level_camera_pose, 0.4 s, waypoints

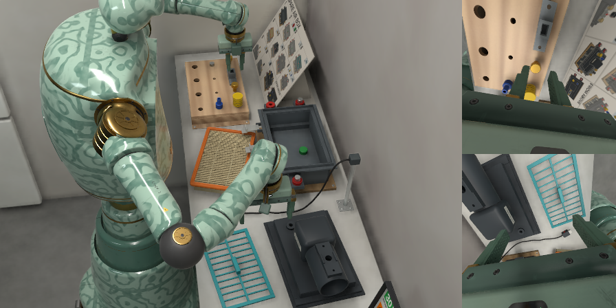R 78 1178 928, 1 100 0, -99 1 -13, 110. L 5 1261 1646, 0 100 -1, 99 0 13, 33. Base. Camera 1397, -1 72 70, 100 1 0
R519794482501600500401501487110 L501815662500600499599500513033 B500500500

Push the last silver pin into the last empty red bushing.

L480826693500600500599500513033
